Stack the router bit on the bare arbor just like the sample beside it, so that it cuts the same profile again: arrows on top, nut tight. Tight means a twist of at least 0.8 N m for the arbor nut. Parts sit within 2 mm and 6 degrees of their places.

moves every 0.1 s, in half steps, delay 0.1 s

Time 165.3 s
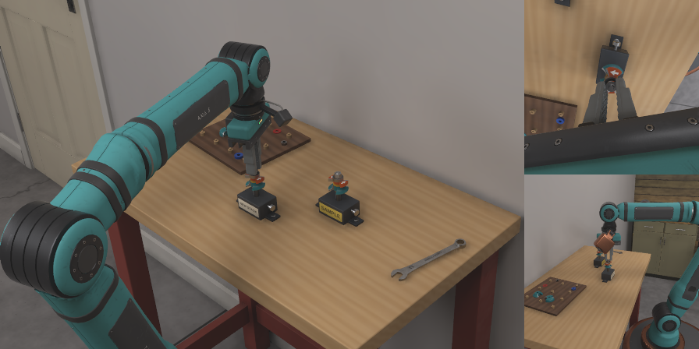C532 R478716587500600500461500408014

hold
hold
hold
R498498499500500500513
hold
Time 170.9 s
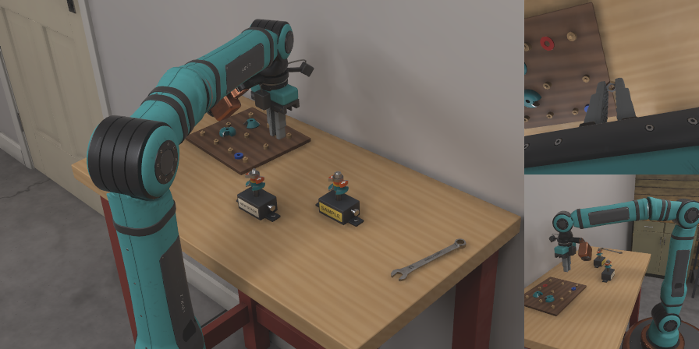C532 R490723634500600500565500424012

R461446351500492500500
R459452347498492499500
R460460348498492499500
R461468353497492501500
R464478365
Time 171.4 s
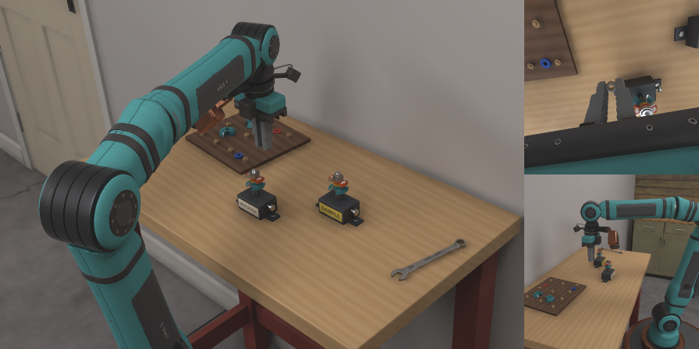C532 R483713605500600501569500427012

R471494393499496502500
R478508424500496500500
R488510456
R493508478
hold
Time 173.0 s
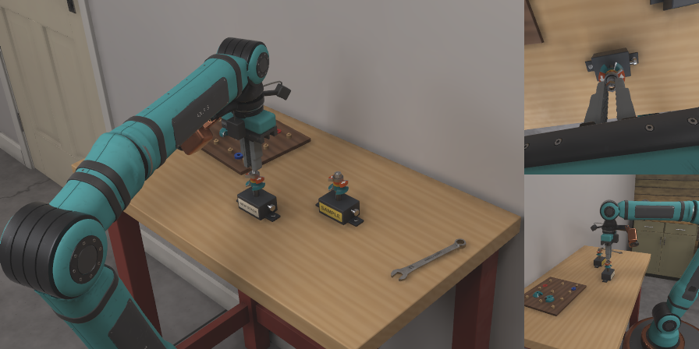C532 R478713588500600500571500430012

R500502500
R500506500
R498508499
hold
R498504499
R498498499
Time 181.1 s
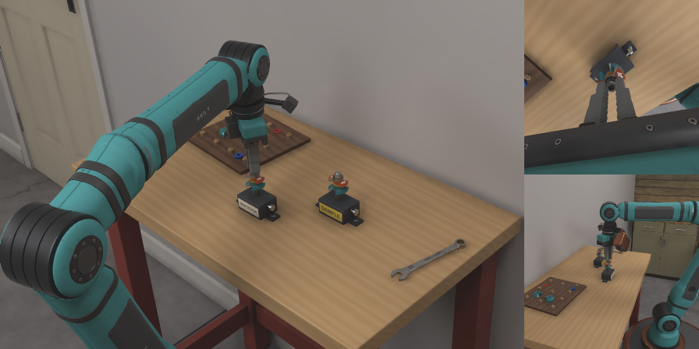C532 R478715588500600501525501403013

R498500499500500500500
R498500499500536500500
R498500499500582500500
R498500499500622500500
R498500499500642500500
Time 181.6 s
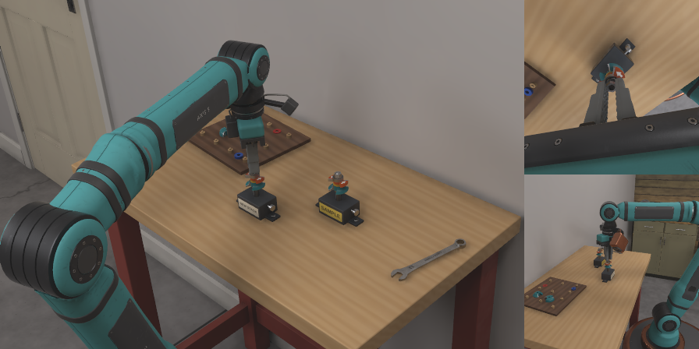C532 R478715588500600500504500400012

R498500499500650500500
R498500499500652500500
R498500499500654500500
R498500499500654500500
R498500499500654500500
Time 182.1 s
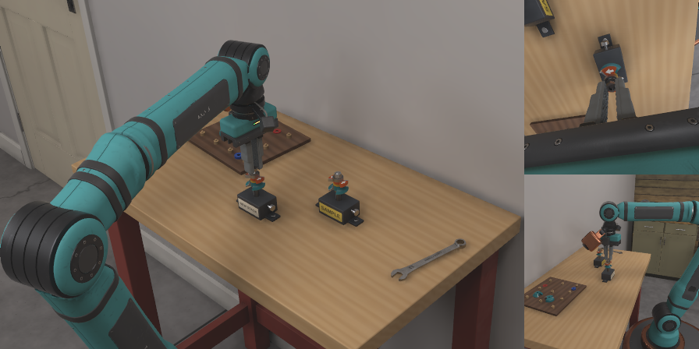C532 R478715588500600500418500443012

R498500499500654500500
R498500499500654500500
R498500499501654498500
R498500499501652498500
R498500499498652499500
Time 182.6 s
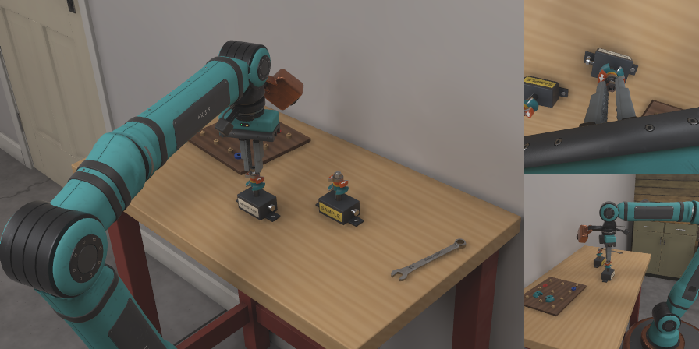C532 R478715588499600500410499543012

R498500499500652500500
R498500499500654500500
R498500499500654500500
R498500499497654501500
R498500499499654502500
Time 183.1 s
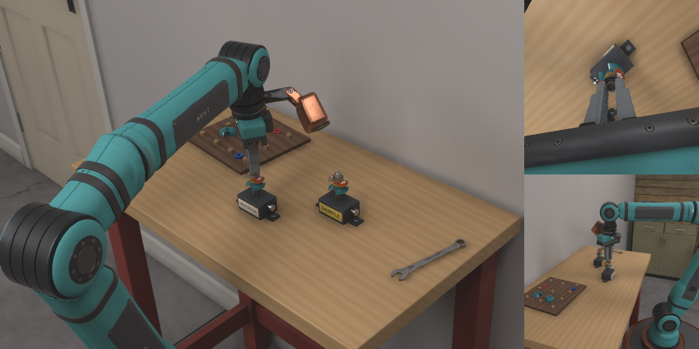C532 R478715588500600501490499600012

R498500499499654502500
R498500499500654500500
R498500499499652502500
R498500499499652502500
R498500499499654502500
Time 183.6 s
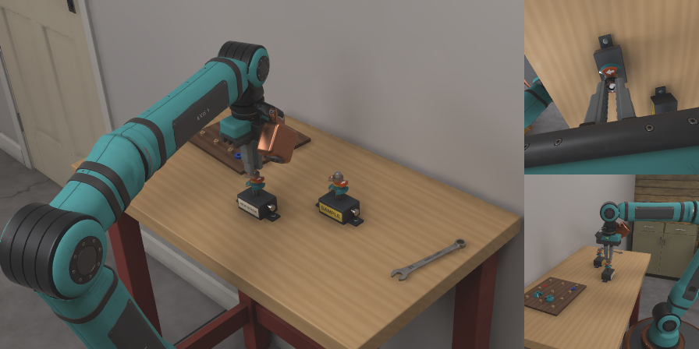C532 R478715588500600501581499559012

R498500499499654502500
R498500499499626502500
R498500499499580502500
hold
hold
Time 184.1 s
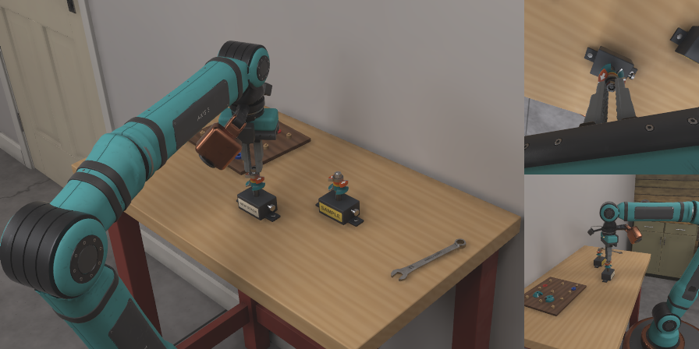C532 R478715588500600500598500479012

R498500499500504500500
hold
hold
R498500499500500500510
R498500499500500500509
hold
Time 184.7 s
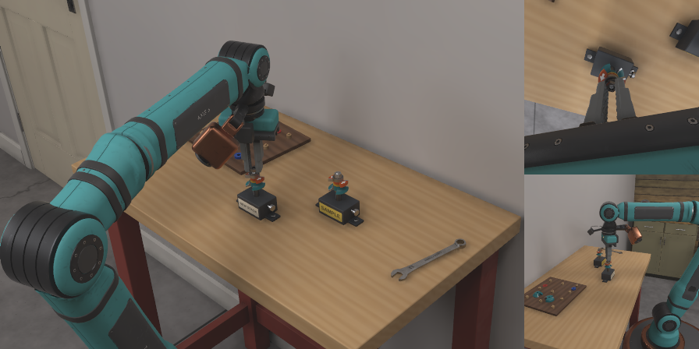C532 R478715588500600500597500476013

hold
hold
R498498499500470500500
R498498499500428500500
R498498499500386500500
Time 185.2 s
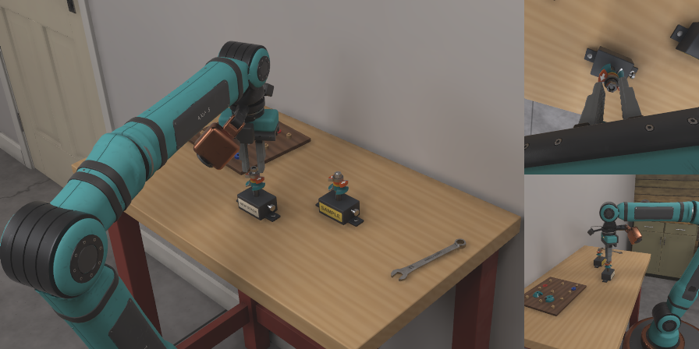C532 R478715588500600500598500482021

R498498499501364498500
R498498499501354498500
R498498499501350498500
R498498499500350500500
R500498500500350500500
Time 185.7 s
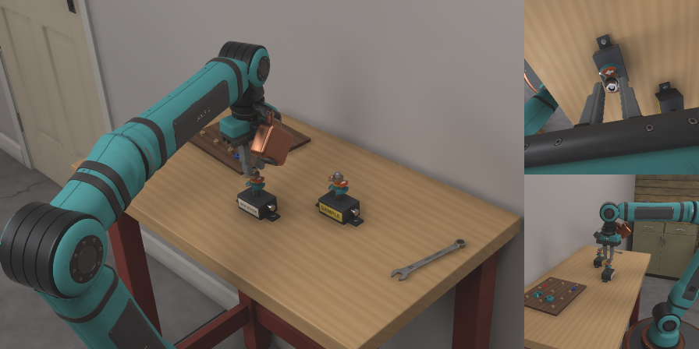C532 R478715588500600500574500567021

R500498500500350500500
R498498499501348498500
R498498499501348498500
R498498499501348498500
R498498499500350500500
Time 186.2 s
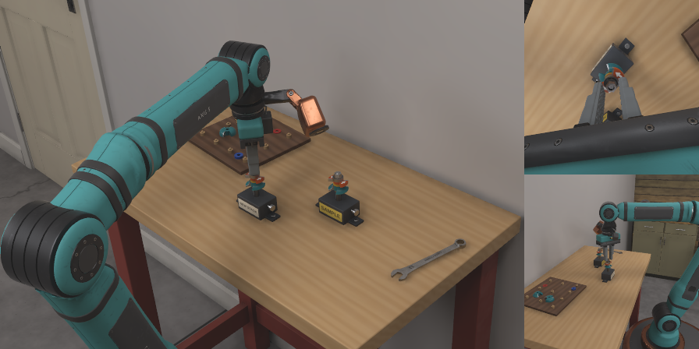C532 R478715588500600500481500598021

R498498499500350500500
R498498499502350501500
R498498499502350501500
R498498499502350501500
R498498499500350500500
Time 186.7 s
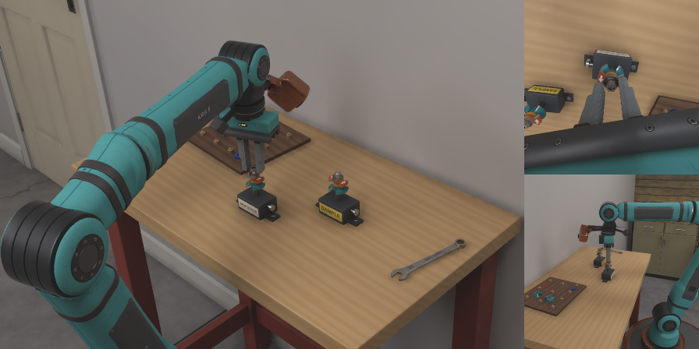C532 R478715588500600500407500536021

R498498499500350500500
R498498499500350500500
R498498499502348501500
R498500499502348501500
R499500497502348501500
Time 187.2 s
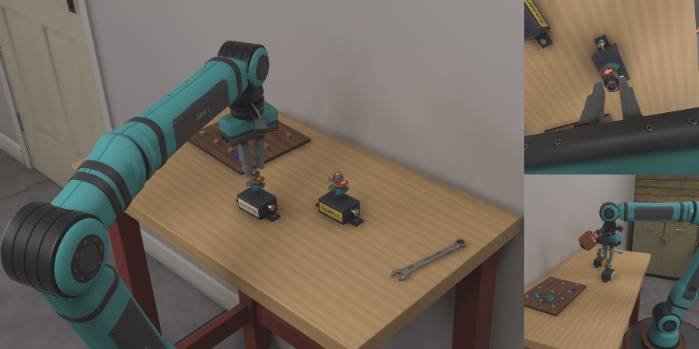C532 R478715588500600500421500439021

R498498499500350500500
R498498499500350500500
R498498499500366500500
R500498500500398500500
R500498500500434500479
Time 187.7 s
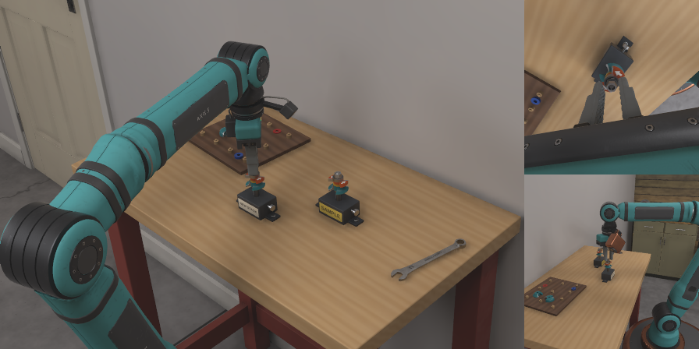C532 R478715588500600501507501400021

hold
R498498499498484499500
hold
R498498499500520500500
R498498499500564500500
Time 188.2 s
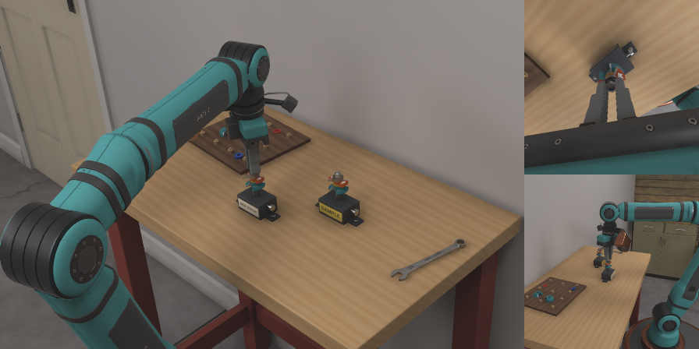C532 R478715588500600500528500404012

R498498499500608500500
R498498499500636500500
R498498499500648500500
R498498499500652500500
R498498499500652500500
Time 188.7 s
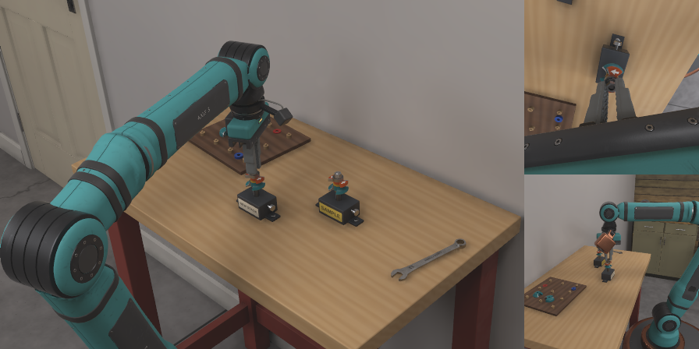C532 R478715588500600500455500411012

R498500499500654500500
R498500499500654500500
R498500499500654500500
R498500499501654498500
R498500499500652500500
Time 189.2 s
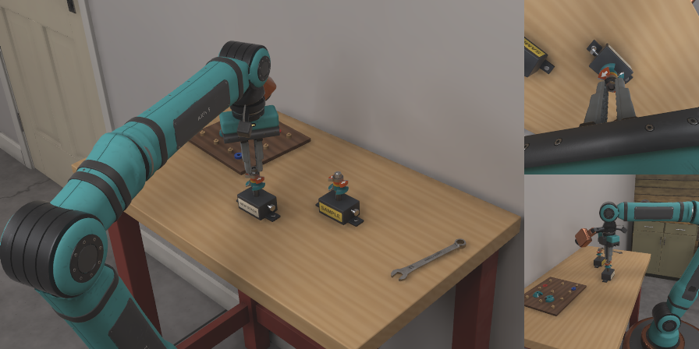C532 R478715588499600500400499494012

R498500499500652500500
R498500499498654499500
R498500499498654499500
R498500499498654499500
R498500499498654499500
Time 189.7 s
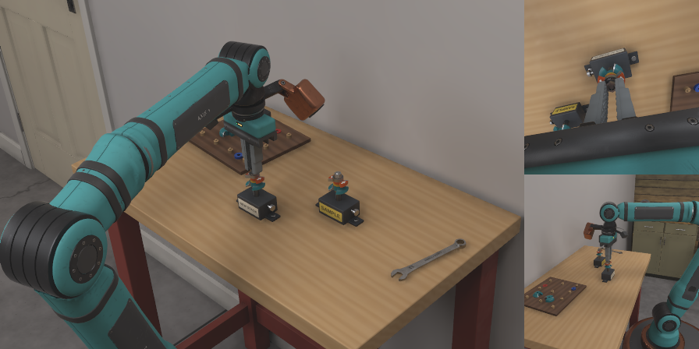C532 R478715588500600500444499583012

R498500499498654499500
R498500499500654500500
R498500499500652500500
R498500499499652502500
R498500499499654502500
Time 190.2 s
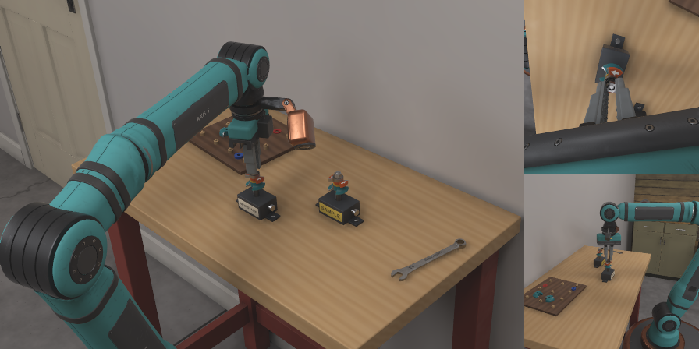C532 R478715588500600501543499590012

R498500499499654502500
R498500499499654502500
R498500499499654502500
R498500499500640500500
R498500499500598500500
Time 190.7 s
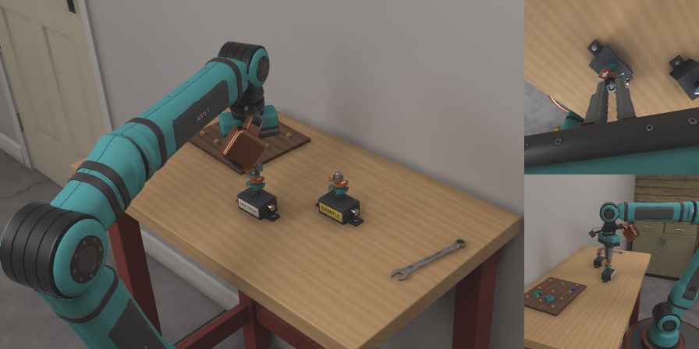C532 R478715588500600500600500509012

R498498499500554500500
hold
hold
hold
hold
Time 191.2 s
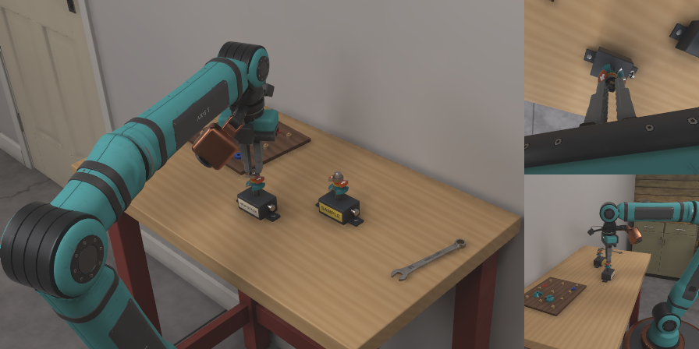C532 R478716588500600500597500476012

R498498499502500501510
R498498499502500501509
hold
R498500499500500500500
R498500499500486500500
